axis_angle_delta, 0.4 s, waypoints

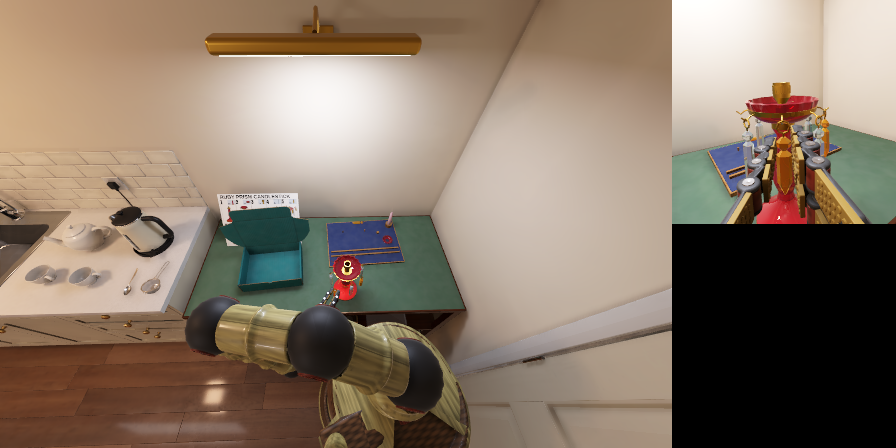R 370 41 194, 61 -79 1, -79 -61 0, 15. Base. Camera 46 169 1079, 58 -24 -78, -38 -93 0

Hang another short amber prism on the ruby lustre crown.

position: 1.4 -1.5 0.0; rotation: 0.63 0.13 -0.76 0.4; gripper: 0.0
base: 0.0 0.0 0.0
